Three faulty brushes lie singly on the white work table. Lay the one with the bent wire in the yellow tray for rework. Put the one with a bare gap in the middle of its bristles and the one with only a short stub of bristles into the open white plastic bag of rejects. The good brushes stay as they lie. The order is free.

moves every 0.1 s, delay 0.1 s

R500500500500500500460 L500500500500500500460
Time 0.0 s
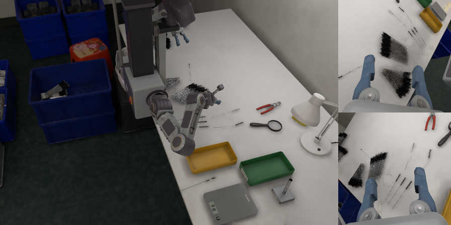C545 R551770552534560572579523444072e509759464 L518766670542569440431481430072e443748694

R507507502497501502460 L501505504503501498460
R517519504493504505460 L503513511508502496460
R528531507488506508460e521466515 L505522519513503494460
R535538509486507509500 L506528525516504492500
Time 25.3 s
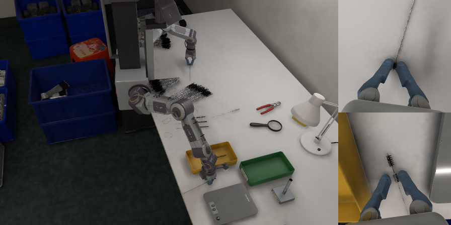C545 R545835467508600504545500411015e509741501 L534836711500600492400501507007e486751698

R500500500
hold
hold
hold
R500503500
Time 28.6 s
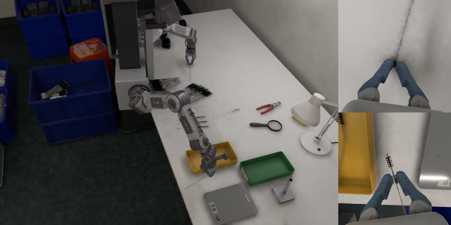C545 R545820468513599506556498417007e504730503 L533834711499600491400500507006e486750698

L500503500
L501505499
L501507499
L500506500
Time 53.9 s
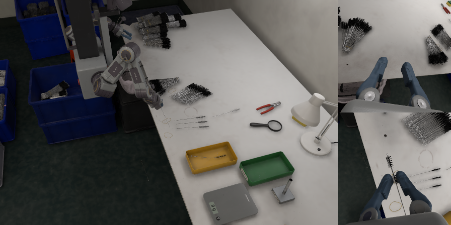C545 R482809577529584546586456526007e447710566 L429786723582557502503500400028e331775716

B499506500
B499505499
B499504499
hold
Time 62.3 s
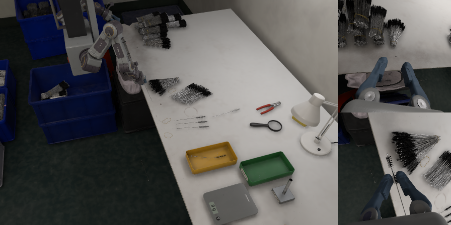C545 R455809628529584546586456526007e420710618 L403786774582557502503499400028e306775767

B499506500
B499507500
B499508500
B499508500
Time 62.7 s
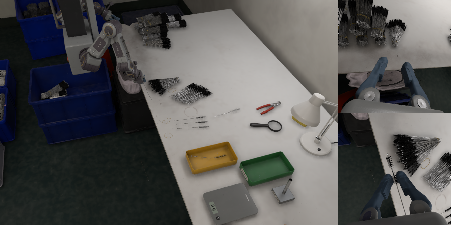C545 R454809631529584546586456526007e419710621 L402786777582558502503500400028e304775770

B498509500
B498509500
B498510499
B498510499
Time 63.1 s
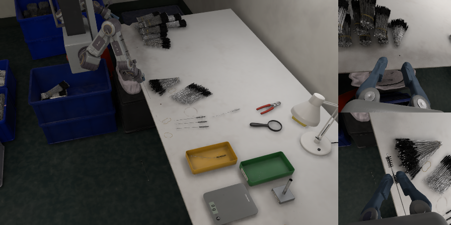C545 R452809634529584546586456526007e417710624 L400786781582558502503500400028e302775774

B498510500
B499510501
B499510500
B498509500
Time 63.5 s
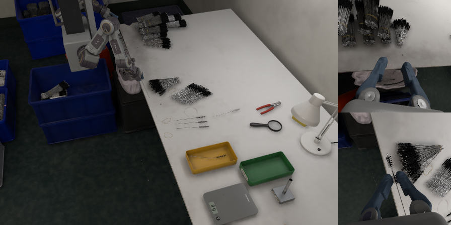C545 R450809638529584546586456526007e415710628 L398786785582558502503500400028e300775778

B498508500
B499507500
B499506500
B499505500
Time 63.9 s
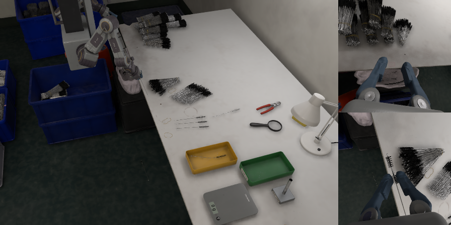C545 R448809641529584546586456526007e414710631 L397786788582558502503500400028e299775781

B499504500
B499503500
hold
B500501500
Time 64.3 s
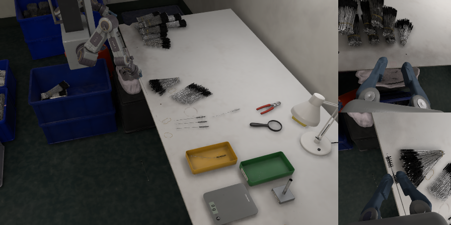C545 R448809643529584546586456526007e413710632 L396786789582558502503500400028e298775782

B500501500
B500503500
B500504500
B499505500
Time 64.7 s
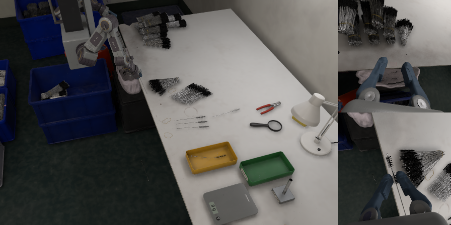C545 R447809643529584546586456526007e413710633 L396786790582558502503499400028e298775783

B499506500
B499507500
B498508500
B498509500
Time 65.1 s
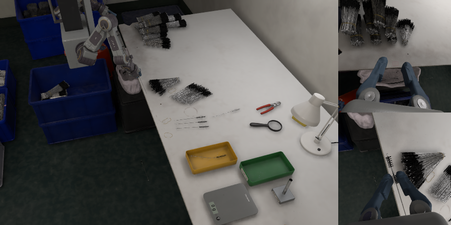C545 R446809646529584546586456526007e411710636 L394786792582557502503500400028e296775786

B498510500
B498510500
B499510500
B499510499
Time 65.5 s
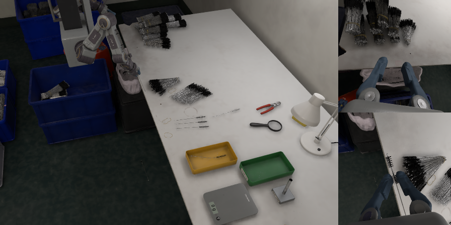C545 R444809650529584546586456526007e409710640 L392786796582558502503500400028e294775790

B498510499
B498509500
B498509501
B498509500
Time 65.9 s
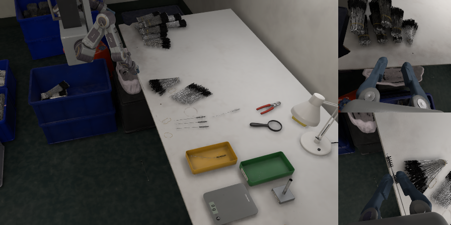C545 R442809654529584546586456526007e407710644 L390786800582558502503500400028e292775794

B499508500
B499507500
B499506500
B499505500
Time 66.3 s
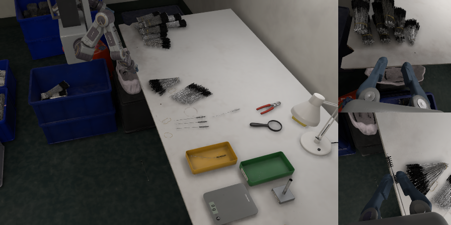C545 R441809657529584546586456526007e406710647 L389786803582557502503500400028e291775797

B499503500
B500502500
hold
hold
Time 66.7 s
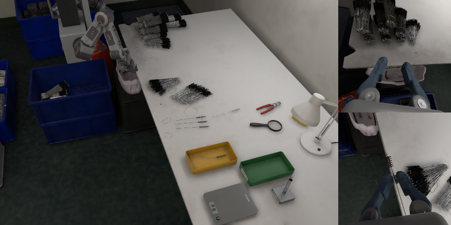C545 R440809658529584546586456526007e405710648 L388786805582558502503500400028e291775798

B499502500
B499503500
B499504500
B499506500
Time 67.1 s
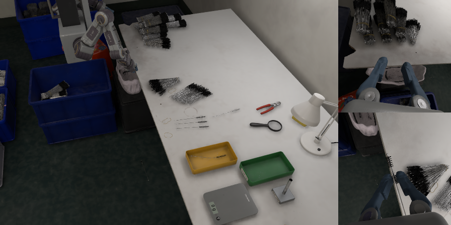C545 R439809659529584546586456526007e405710649 L388786805582558502503500400028e290775798

B499507500
B499508500
B499508500
B498509500
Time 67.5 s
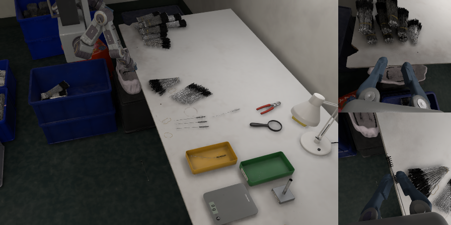C545 R438809662529584546586456526007e403710652 L386786808582558502503500400028e289775802

B498510500
B498510500
B498510500
B498510500
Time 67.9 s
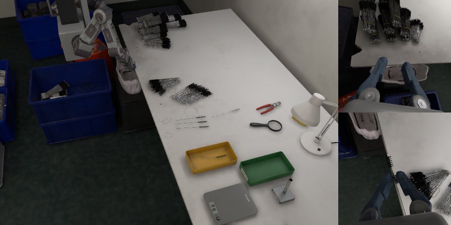C545 R436809666529584546586456526007e401710656 L384786812582558502503500400028e286775806

B499510499
B499509499
B498509500
B498508500
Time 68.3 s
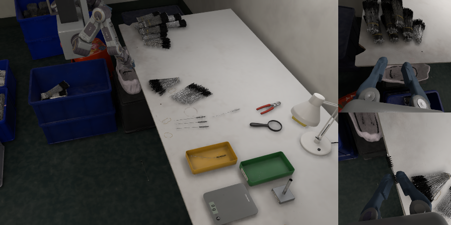C545 R434809669529584546586456526007e399710660 L383786816582557502503500400028e285775809

B499508500
B499507500
B499506500
B499504500
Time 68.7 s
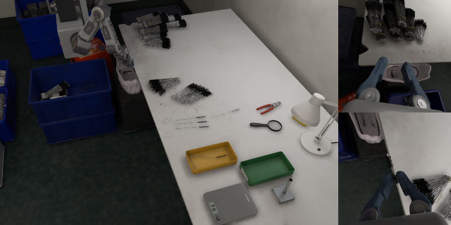C545 R433809673529584546586456526007e398710662 L381786819582557502503500400028e283775812

B499503500
hold
hold
B500501500
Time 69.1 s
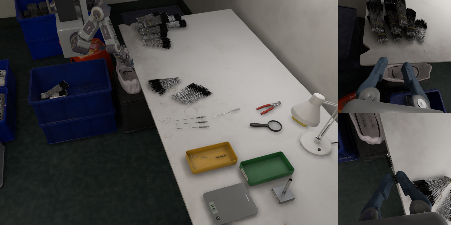C545 R432809673529584546586456526007e397710663 L380786820582558502503500400028e283775813

B500502500
B500503500
B499505500
B499506500
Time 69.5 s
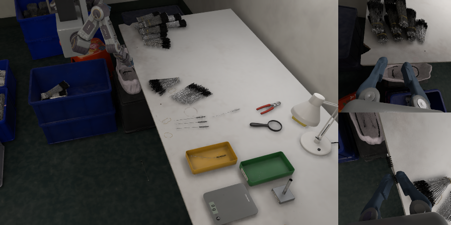C545 R432809674529584546586456526007e397710664 L380786821582557502503500400028e282775814

B499507500
B499508500
B498508500
B498509500
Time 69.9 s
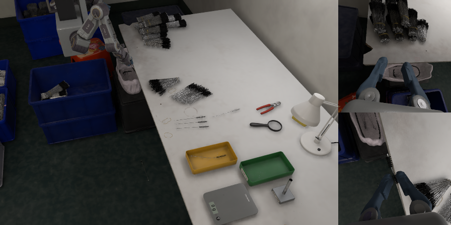C545 R430809677529584546586456526007e395710667 L379786824582557502503500400028e281775817

B498509500
B498510500
B498510500
B499510500
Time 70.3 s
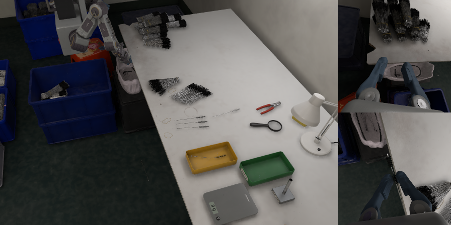C545 R428809681529584546586456526007e393710671 L377786827582557502503500400028e279775821

B499510500
B498510500
B498509500
B498509500
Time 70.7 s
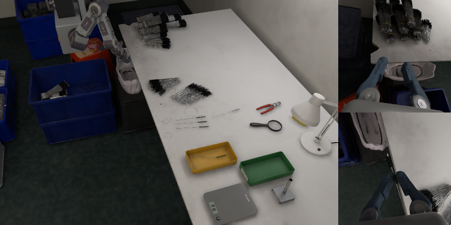C545 R426809685529584546586456526007e391710675 L375786832582557502503500400028e277775825

B499508500
B499507500
B499506500
B499505500
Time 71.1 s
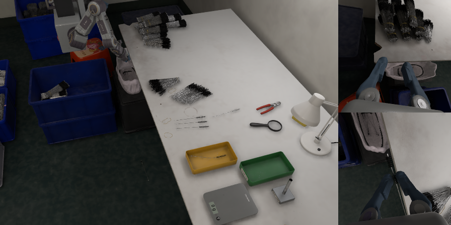C545 R425809688529584546586456526007e390710678 L373786835582557502503500400028e275775828

B499504500
B499503500
hold
B500502500
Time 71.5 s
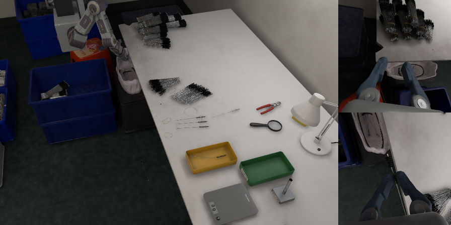C545 R424809690529584546586456526007e389710679 L372786836582558502503500400028e275775829

B500505500
B499506500
hold
hold
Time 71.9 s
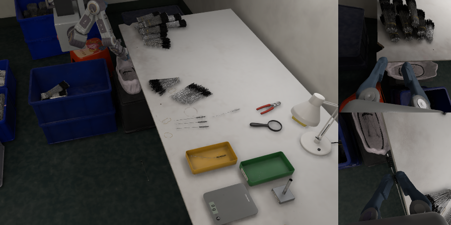C545 R423809692529584546586456526007e388710681 L372785838582558502503500400028e274775831

hold
hold
hold
hold
